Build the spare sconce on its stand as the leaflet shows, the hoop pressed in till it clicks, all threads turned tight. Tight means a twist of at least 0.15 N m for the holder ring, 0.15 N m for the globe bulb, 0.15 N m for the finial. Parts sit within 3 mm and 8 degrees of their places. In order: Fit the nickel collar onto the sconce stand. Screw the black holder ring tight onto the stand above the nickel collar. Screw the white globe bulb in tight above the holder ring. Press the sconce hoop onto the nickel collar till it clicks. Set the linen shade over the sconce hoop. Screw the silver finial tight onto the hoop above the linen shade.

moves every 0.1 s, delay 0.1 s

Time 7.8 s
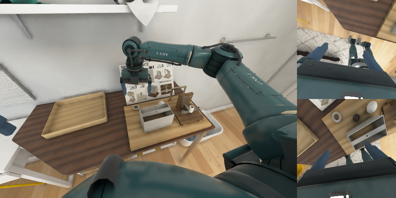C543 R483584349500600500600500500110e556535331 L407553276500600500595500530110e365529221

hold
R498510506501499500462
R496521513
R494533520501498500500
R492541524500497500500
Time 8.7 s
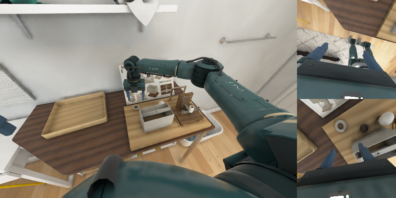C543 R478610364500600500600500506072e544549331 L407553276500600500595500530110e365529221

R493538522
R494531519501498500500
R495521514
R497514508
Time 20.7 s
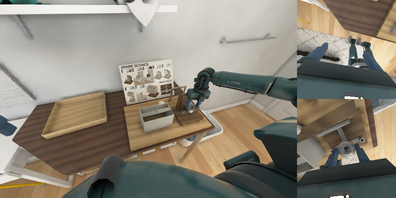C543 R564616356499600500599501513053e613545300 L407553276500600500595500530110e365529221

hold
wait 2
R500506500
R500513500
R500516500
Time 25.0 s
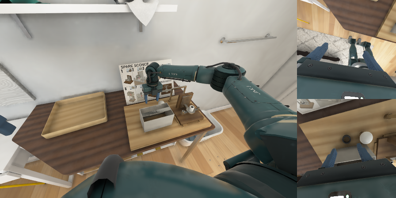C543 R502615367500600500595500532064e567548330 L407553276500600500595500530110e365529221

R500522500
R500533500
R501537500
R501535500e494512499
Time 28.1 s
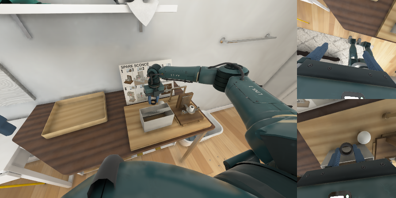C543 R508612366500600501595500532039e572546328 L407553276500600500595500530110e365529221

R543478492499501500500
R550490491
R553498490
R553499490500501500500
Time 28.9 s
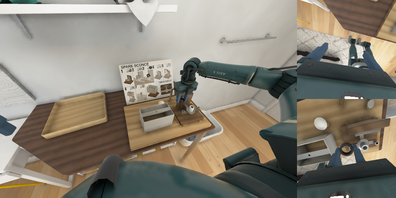C543 R551606358499600500595500530039e607543307 L407553276500600500595500530110e365529221

R540507493
R529512495
R515514497
R505512499
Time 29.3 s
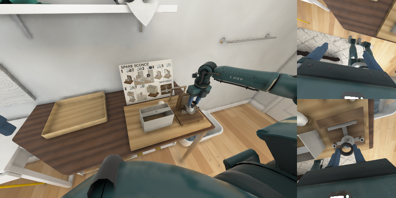C543 R564611355500600500596500529039e613544300 L407553276500600500595500530110e365529221

R500508500
hold
R500500500
hold
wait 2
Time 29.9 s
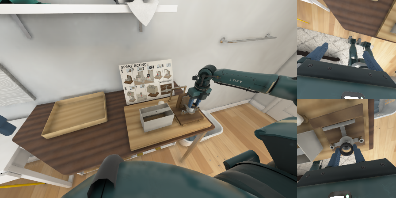C543 R564613355500600500596500529039e613544300 L407553276500600500595500530110e365529221

hold
R500503501
R500505501
R500506500
R499505500
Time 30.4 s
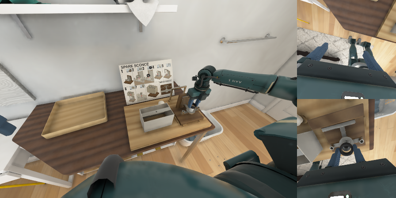C543 R564614355500600500596500529039e613545300 L407553276500600500595500530110e365529221

R499503500
R500502501e499497502
R500501501
R500500501
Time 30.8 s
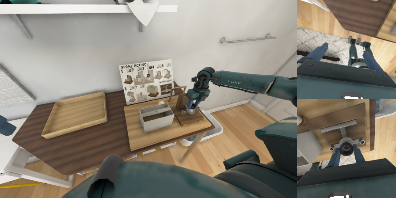C543 R564615356500600500596500529039e612544301 L407553276500600500595500530110e365529221

R500502501
R500503500
hold
hold
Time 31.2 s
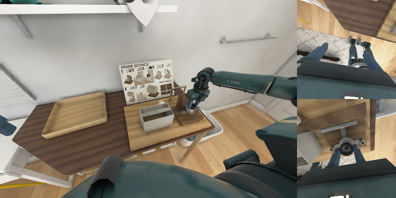C543 R564616356500600500596500529039e612544301 L407553276500600500595500530110e365529221

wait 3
R500506500
R500511500
R500511500
R500508500500504500500
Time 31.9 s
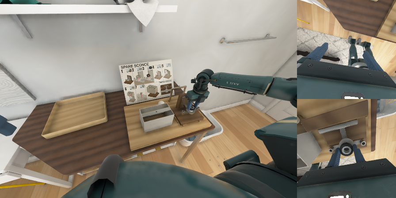C543 R564619356500600500596500529039e612545301 L407553276500600500595500530110e365529221

R500505500500523500500
R500502501500544500500
R500502500500554500500
R500501500501556500500
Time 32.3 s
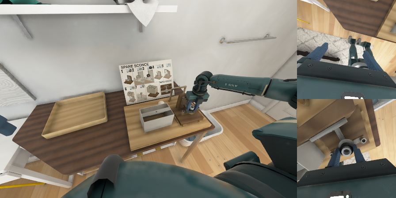C543 R564621356500600500599500486039e612546302 L407553276500600500595500530110e365529221

R500501500500556500500
R500501500500555500500e500497501
R500501500501556500500
R500501500500556500500
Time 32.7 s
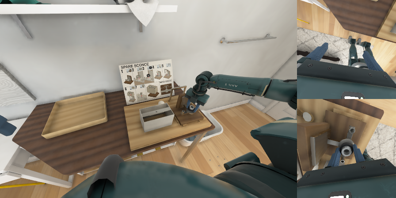C543 R564620356500600500556500417039e612545302 L407553276500600500595500530110e365529221

R500501500500555500500
R500501500501555500500
R500501500501555500500
R500501500501556500500
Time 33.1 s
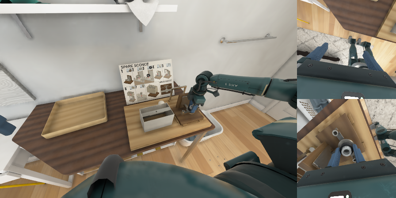C543 R564620356500600500476500403039e612546301 L407552276500600500595500530110e365529221

R500501500501556500500
R500501500501555500500e500499500
R500501500501555500500
R500501500500555500500
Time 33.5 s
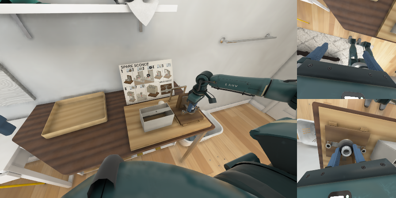C543 R564621356500600500412500453039e612546301 L407553276500600500595500530110e365529221

R500501500500555500500
R500501500500555500500
R500501500500555500500e499498502
R500500500500556500500
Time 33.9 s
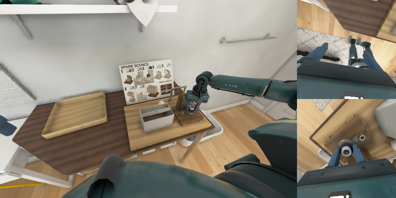C543 R564621356500600500406500533039e612546301 L407553276500600500595500530110e365529221

R500500500500556500500
R500500500500556500500
R500500500500555500500
R500500500500555500500
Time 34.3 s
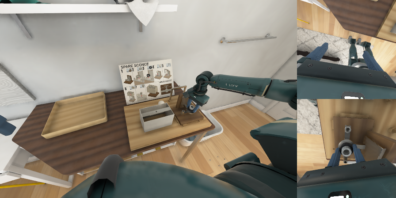C543 R564620356500600500461500592039e612547301 L407553276500600500595500530110e365529221

R500500500500555500500
R500500500500551500500e500498500
R500500500500532500500
hold
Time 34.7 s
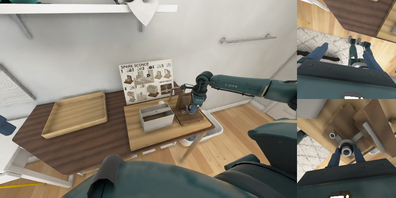C543 R564621355500600500536500593039e612547301 L407553276500600500595500530110e365529220

hold
R500500500500500500500
hold
R500500500500499500511
R500501500500492500500
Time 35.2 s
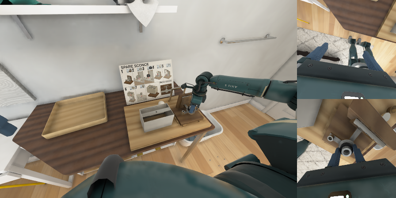C543 R564621355500600500540500592039e612547301 L407553276500600500595500530110e365529220

R500501500500483500500
R500501500500469500500
R500500500500456500500
R500500500500450500500
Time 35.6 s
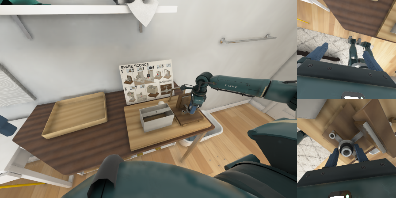C543 R564622355500600500505500600050e612547301 L407553276500600500595500530110e365529221

R500500500500449500500
R500500500500449500500
R500500500500449500500e500497501
R500500500500449500500
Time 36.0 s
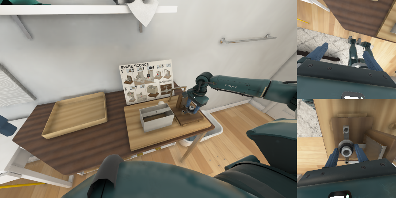C543 R564621355500600500434500575050e612547301 L407553276500600500595500530110e365529221

R500500500500449500500
R500500500500449500500
R500500500500449500500
R500500500500449500500
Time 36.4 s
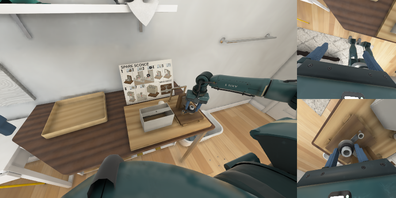C543 R564621356500600500400500509050e612547301 L407553276500600500595500530110e365529221

R500500500500449500500
R500500500500449500500e500498500
R500500500500449500500
R500500500500449500500
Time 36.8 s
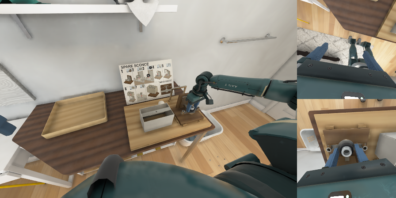C543 R564621355500600500422500437050e612547301 L407553276500600500595500530110e365529220

R500501500500449500500
R500500500500450500500
R500500500500449500500e500497501
R500500500500449500500
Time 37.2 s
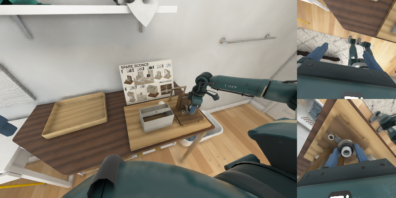C543 R564622355500600500488500401050e612546301 L407553276500600500595500530110e365529221

R500499500500449500500
R500500500500449500500
R500500500500448500500
R500500500500449500500
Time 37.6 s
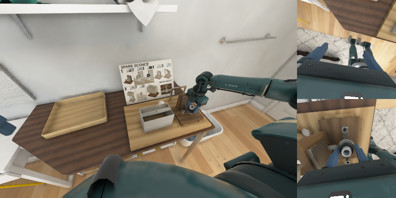C543 R564621356500600500561500421050e612546301 L407553276500600500595500530110e365529221

R500500500500453500500
R500500500500470500500
hold
hold
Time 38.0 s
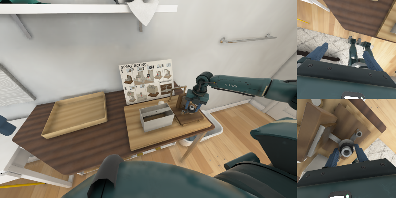C543 R564621356500600500594500465050e612546301 L407553276500600500595500530110e365529221

hold
R500500500500500500484
hold
hold
hold
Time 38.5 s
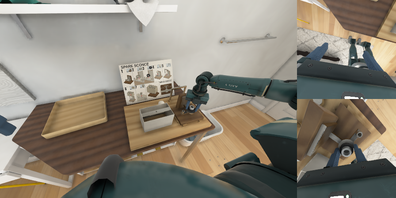C543 R564621356500600500594500465039e612546301 L407553276500600500595500530110e365529221

hold
R500500500500500500492
R500500500500512500500e498497503
R500500500500533500500
R500500500500548500500
